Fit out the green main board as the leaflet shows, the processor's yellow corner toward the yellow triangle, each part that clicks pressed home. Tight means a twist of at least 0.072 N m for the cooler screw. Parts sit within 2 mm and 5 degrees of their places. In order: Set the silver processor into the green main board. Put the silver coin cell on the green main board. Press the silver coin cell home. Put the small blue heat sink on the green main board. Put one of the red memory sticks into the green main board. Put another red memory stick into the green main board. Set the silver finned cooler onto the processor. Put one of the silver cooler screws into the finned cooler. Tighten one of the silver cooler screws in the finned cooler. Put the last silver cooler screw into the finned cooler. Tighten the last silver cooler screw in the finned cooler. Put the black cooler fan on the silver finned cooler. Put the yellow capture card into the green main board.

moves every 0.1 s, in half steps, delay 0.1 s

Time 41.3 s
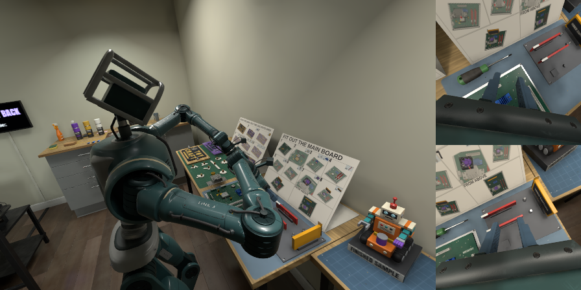C521 R543626409556582506512500401035e511586329 L525631465552582476458500409032e451559528

R546476407500510500500 L539516405500536500500e564514441
R544480406500510500500 L536518406501536498500e558520441
R544482406498510499500 L535518412499536498500e550532445
R542486414498510499500 L531518419498536499500
R537492425500512500500 L529516425498536499500
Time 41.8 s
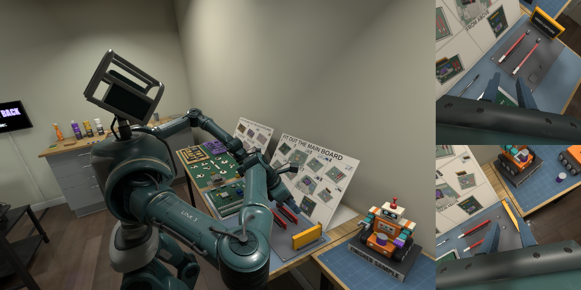C521 R554620386556583502503500400035e501581313 L535635442543582461433499426032e464564516

R529502440500512500500 L523520432501536498500
R520510458500512500500 L520520441501536498500
R511512474500508500500 L518520451500536500500
R505506489498504499500 L514522458500534500500
L509526467499526498500
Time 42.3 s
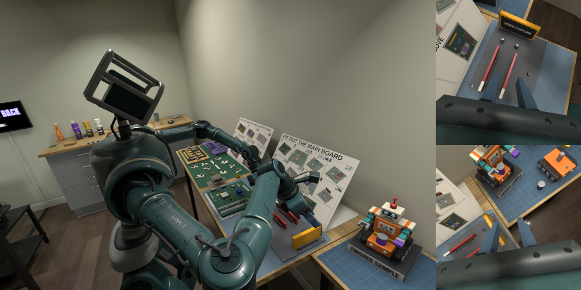C521 R561621371556583496493500400035e495580307 L541640424527581448412499453032e472578502

L505530481499514498500
L502526492
L501514498
hold
hold
